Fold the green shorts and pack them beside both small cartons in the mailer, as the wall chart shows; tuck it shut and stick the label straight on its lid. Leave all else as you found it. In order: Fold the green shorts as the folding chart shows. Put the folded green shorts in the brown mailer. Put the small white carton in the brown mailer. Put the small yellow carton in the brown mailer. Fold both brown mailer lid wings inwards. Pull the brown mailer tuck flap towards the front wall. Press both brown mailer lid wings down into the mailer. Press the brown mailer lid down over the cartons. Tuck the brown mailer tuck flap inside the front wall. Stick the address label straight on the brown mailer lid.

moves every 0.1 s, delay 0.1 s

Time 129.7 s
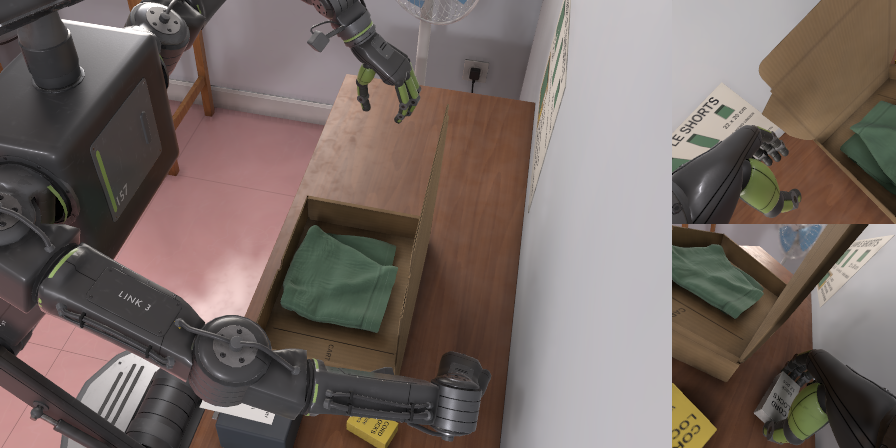C547 R542753395500600505535495593066t515505624i521588625m504586625r488583622l472583609e465685369 L519699507500600500409500542049t515485624i521421625m504421625r487421621l472419609e450660578

R499490499
R498490499
R497490498
R498490498
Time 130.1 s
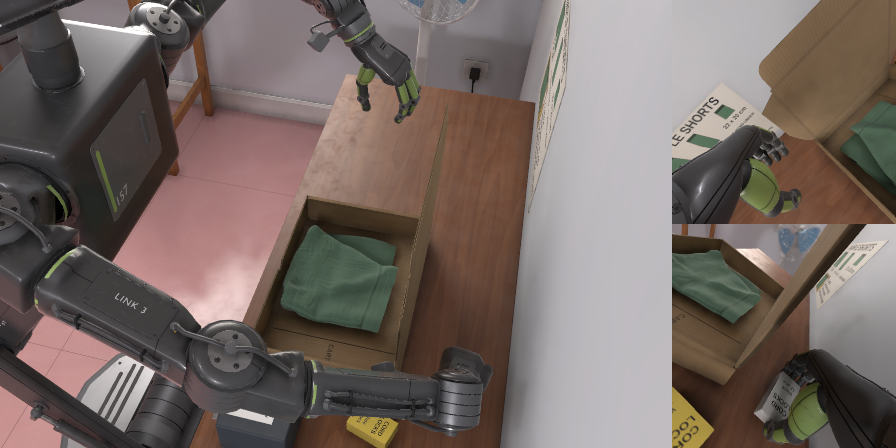C547 R542749394500600505535495593066t515505624i521588625m504586625r488583622l472583609e464683365 L519699507500600500409500542049t515485624i521421625m504421625r487421621l472419609e450660578

R498489498
R498489498
R498489497e500492495
R497489495
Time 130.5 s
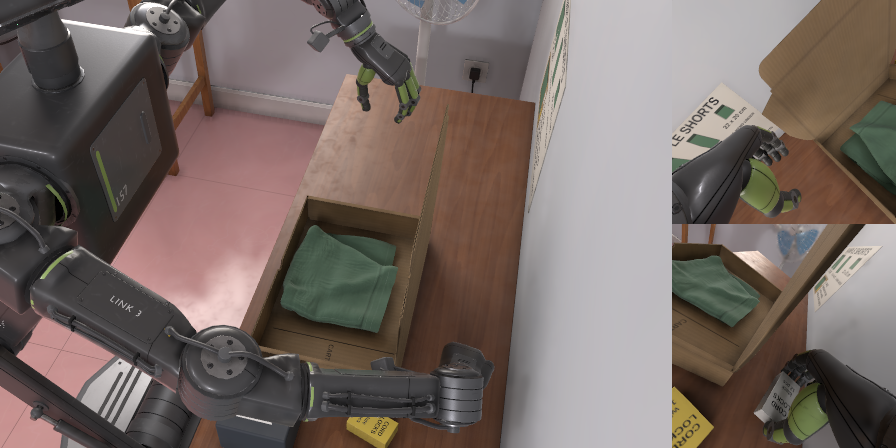C547 R541745393500600505535495593066t515505624i521588625m504586625r488583622l472583609e464680362 L519699507500600500409500542049t515485624i521421625m504421625r487421621l472419609e450660578

R496489490
R494490484
R492490477
R490490471
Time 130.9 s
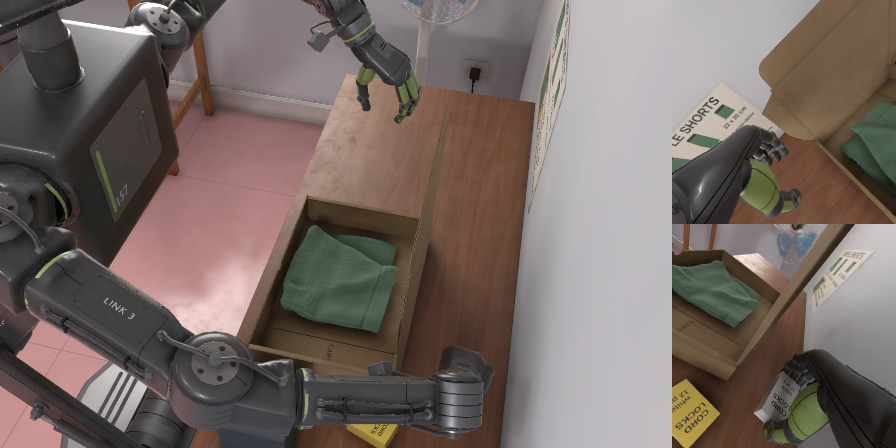C547 R540741388500600505535495593066t515505624i521588625m504586625r488583622l472583609e462678358 L519699508500600500409500542049t515485624i521421625m504421625r487421621l472419609e450660578

R489490468
R488490470
R488490472e491493485
R487491477500501500500e490493484
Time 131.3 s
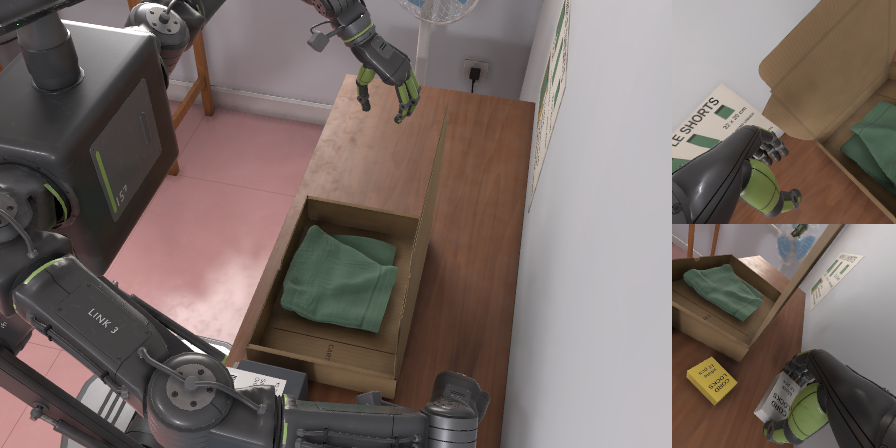C547 R535737373500600505535495593066t515505624i521588625m504586625r488583622l472583609e456676349 L519699507500600500409500542049t515485624i521421625m504421625r487421621l472419609e450660578

R486491482500502500500e486494482
R481492486500505500500
R476492488500509500500
R472491490500511500500
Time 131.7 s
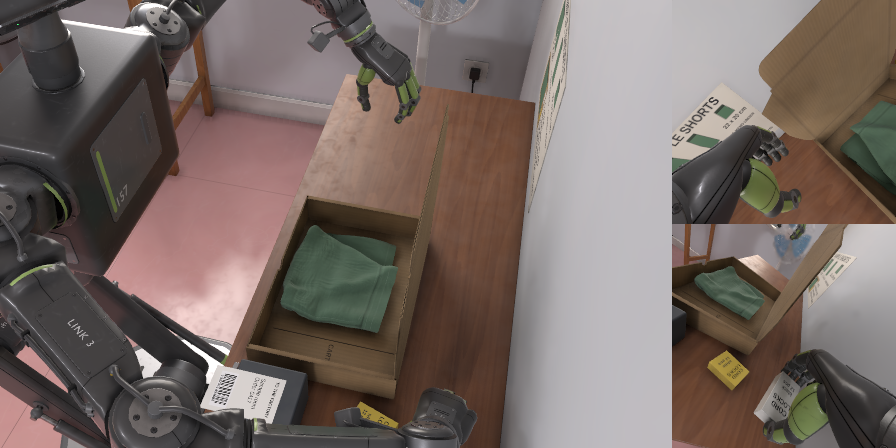C547 R527733367501600505543495590066t515505624i521588625m504586625r487583622l472583609e446673337 L520699507500600500409500542049t515485624i521421625m504421625r487421621l472419609e450660578

R469492493500513500500
R470493497501514500500
R471494501501513500500
R474496506500513500500e472488485
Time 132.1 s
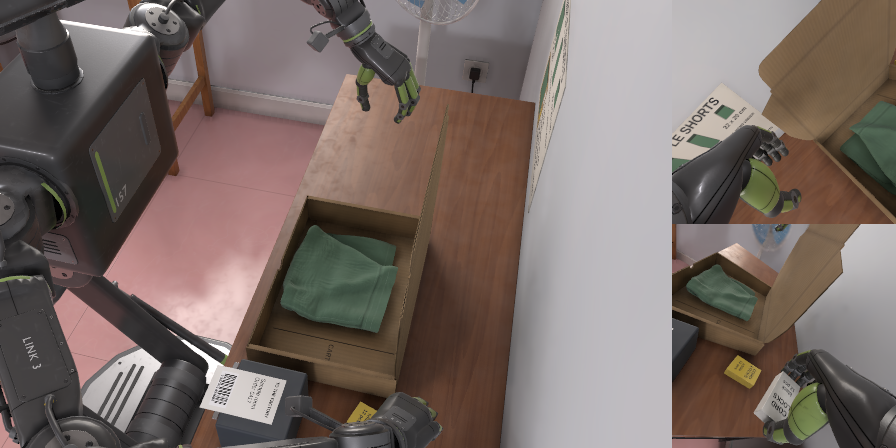C547 R516731365502600505558495581066t515505624i521588625m504586625r488583622l472583609e433670328 L519698507500600500409500542049t515485624i521421625m504421625r487421621l472419609e450660578

R476497511500514501500e475487488
R476497517501514501500e479489491
R476498522501515500500e482489493
R478497526500516500500
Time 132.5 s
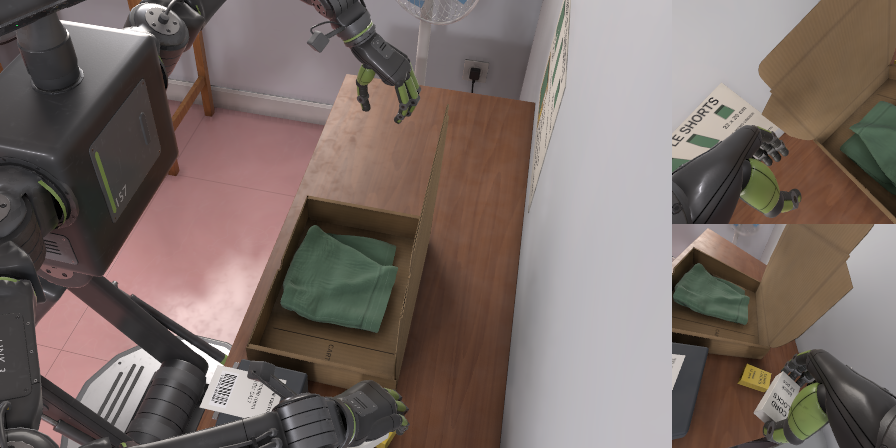C547 R504730372503600504576495564066t515505624i521588625m504586625r487583622l472583609e420664322 L519698507500600500409500542049t515485624i521421625m504421625r487421621l472419609e450660578

R479498529500516501500
R483498530501515501500
R487498529501515500500
R492499526500515500500
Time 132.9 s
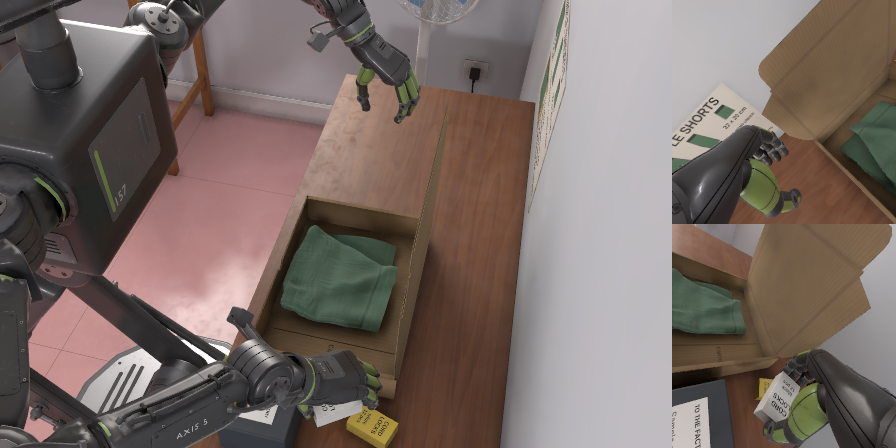C547 R498730383503600504588495548066t515505624i521588625m504586625r487583622l472583609e419662321 L519699507500600500409500542049t515485624i521421625m504421625r487421621l472419609e450660578

R497499524500514500500
R502500524500514500500
R506500525500514500500
R508501526500514500500
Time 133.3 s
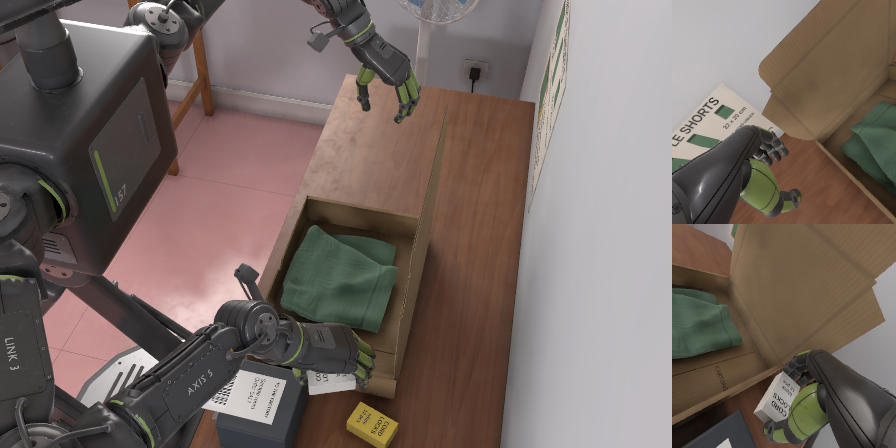C547 R497730394505600503596495527066t515505624i521588625m504586625r487583622l472583609e426666324 L519698507500600500409500542049t515485624i521421625m504421625r487421621l472419609e450660577

R507503528500513500500e534511520
R507504529500513500500e535510523
R508504528500512500500e533511525
R508505525500511500500e529511525
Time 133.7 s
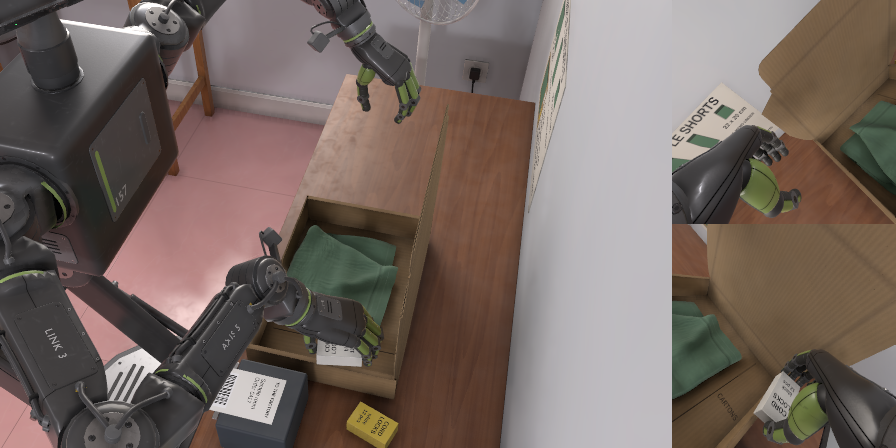C547 R501731407505600502600495507066t515505624i521588625m504586625r487583622l472583609e440671333 L519699507500600500409500542049t515485624i521421625m504421625r487421621l472419609e450660577

R506506522500510500500e525510524
R505506518500508500500
R504506514500506500500
R503506509500504500500
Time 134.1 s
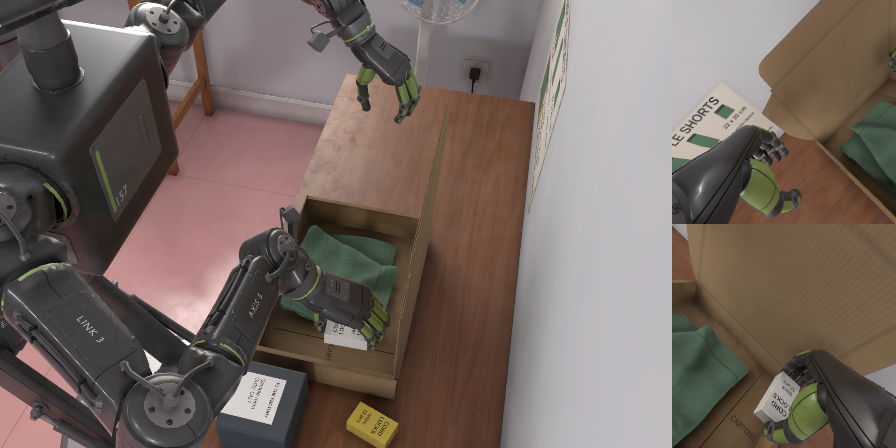C547 R505735417505600501600495492066t515505624i521588625m504586625r487583622l472583609e453677345 L519699508500600500409500542049t515485624i521421625m504421625r487421621l472419609e450660577

R502507505
R501508501
R500508499
R499508499
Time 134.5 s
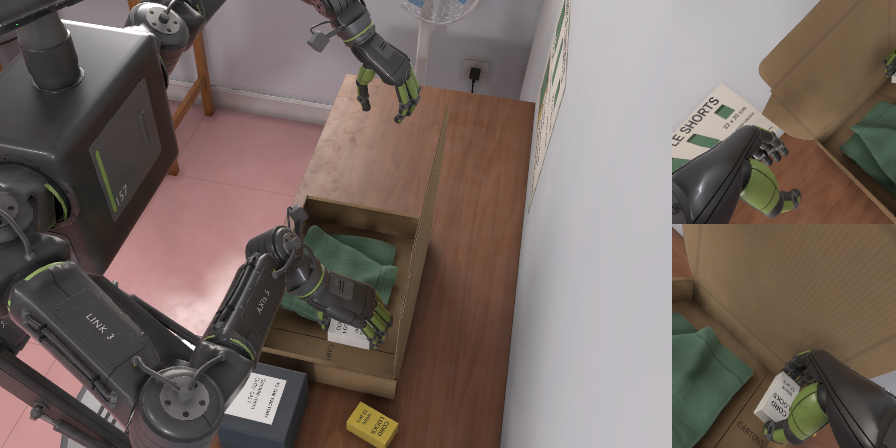C547 R506738418505600501599495491066t515505624i521588625m504586625r487583622l472583609e454679347 L519699507500600500409500542049t515485624i521421625m504421625r487421621l472419609e450660577

R500509499
R500510499
R500511499
R500511499
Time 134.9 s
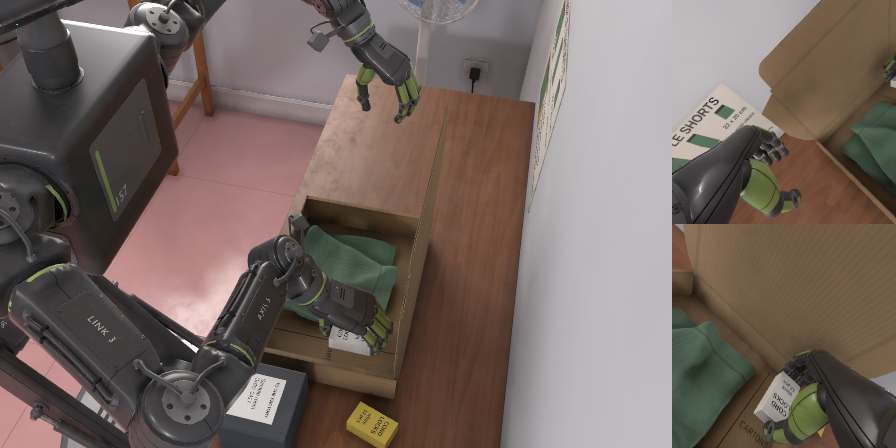C547 R506743418505600501599495491066t515505624i521588625m504586625r488583622l472583609e453682348 L519699507500600500409500542049t515485624i521421625m504421625r487421621l472419609e450660577

R499510499
R499510499500501499500e500503501
R500510499
R500509500
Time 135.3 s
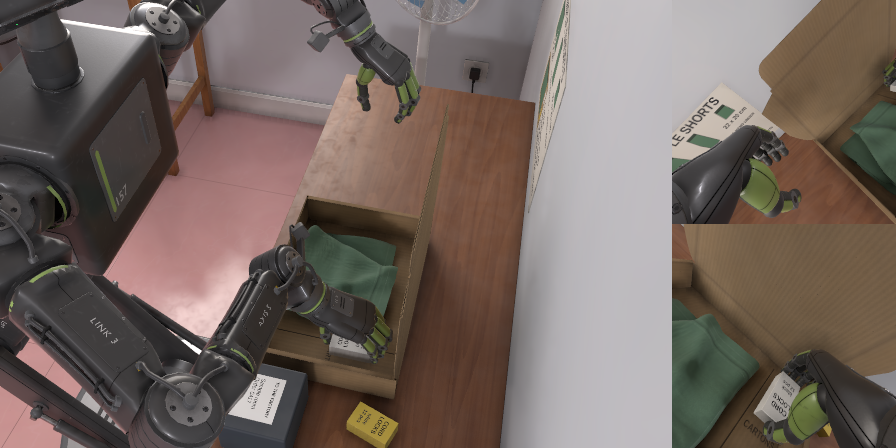C547 R507748418506600501599494490066t515505624i521588625m504586625r488583622l472583609e453685348 L519698507500600500409500542049t515485624i521421625m504421625r487421621l472419609e450660577

R499509500
R499508499
R500507499t499508500i499495500
R500507499
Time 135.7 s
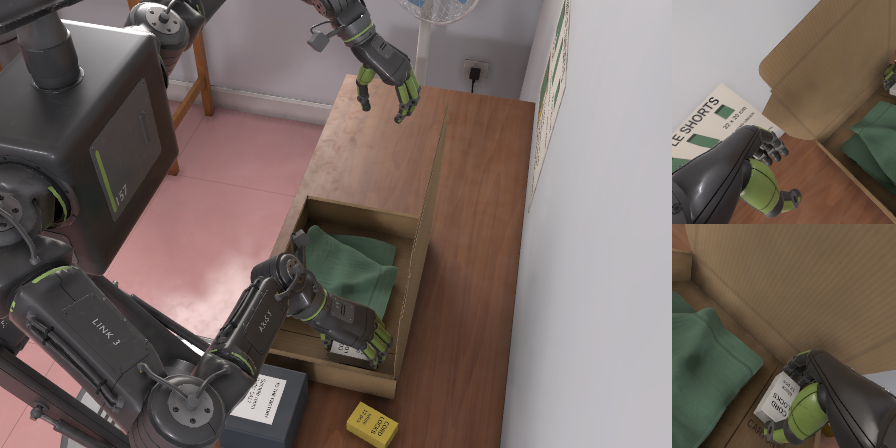C547 R507753418506600501599494490066t515505624i521588625m504586625r487583622l472583609e453687349 L519699507500600500409500542049t515485624i521421625m504421625r487421621l472419609e450660577

R499506500
R499503500
hold
hold
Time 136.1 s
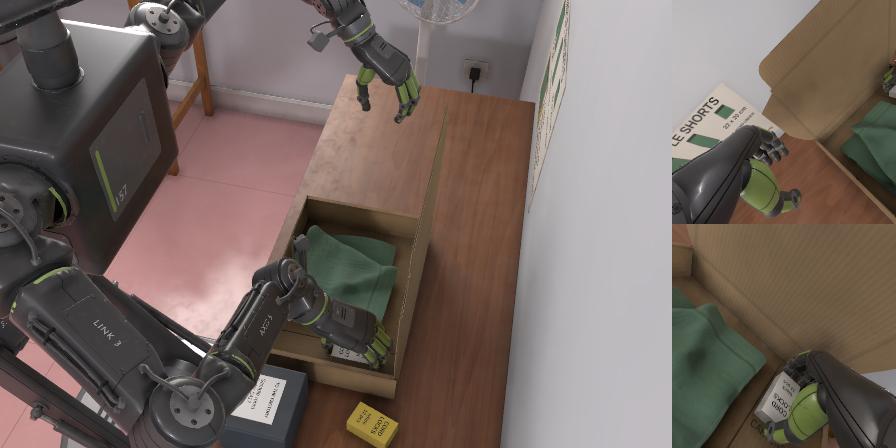C547 R507755418506600501599494490068t515504624i521588625m504586625r487583622l472583609e452688350 L519699507500600500409500542049t515485624i521421625m504421625r487421621l472419609e450660577

Rt500506500i500496500
Rt500502500i500499500m500499500r500499500
Rt500499500i500501500m500501500r500501500l500501500
Rt500497500i500503500m500504500r500504500l500504500
Rt500495500i500505500m500506500r500506500l500505500
Rt500494500i500506500m500507500r500510500l500511497
Rt500497500i500504500m500505500r500508500
Rl500505498
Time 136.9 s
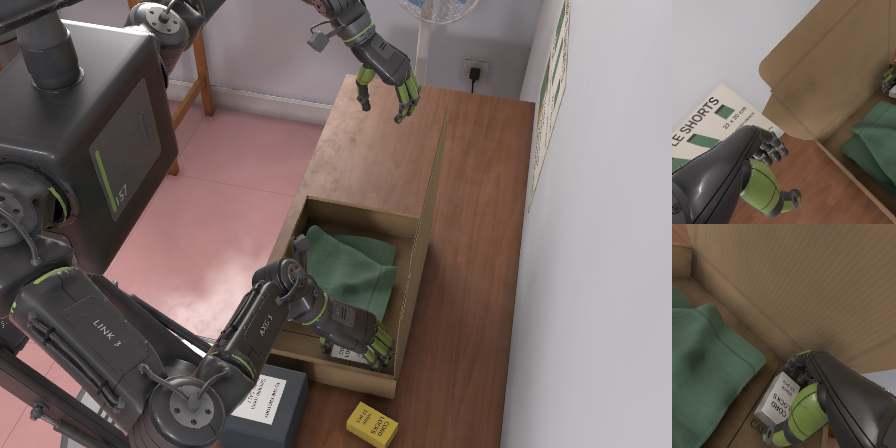C547 R507755418506600501599494490081t515498624i521594625m504593625r487593622l472594607e452688350 L519699507500600500409500542049t515485624i521421625m504421625r487421621l472419609e450660577

Rt500501500
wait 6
R499498500
R499496500
R499494500
R499493499
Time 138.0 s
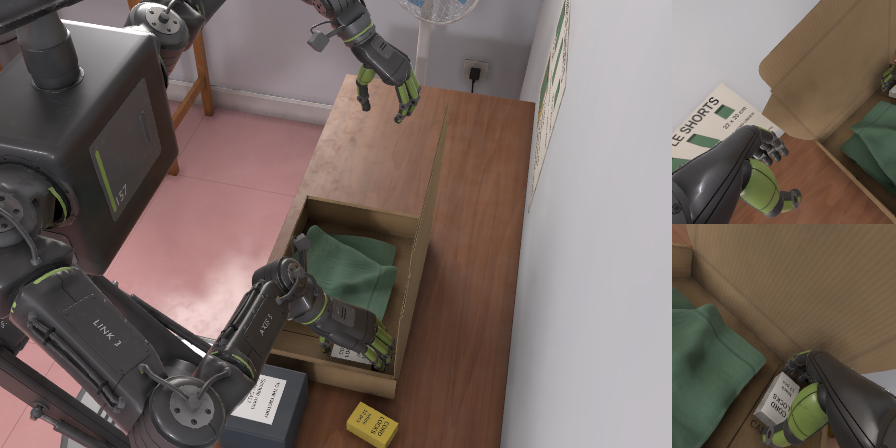C547 R507754418506600501599494490080t514499624i521595625m504594625r487594622l472595607e453688349 L519699507500600500409500542049t515485624i521421625m504421625r487421621l472419609e450660577

R499490499
R499486500
R498483500e503489498
R498481499
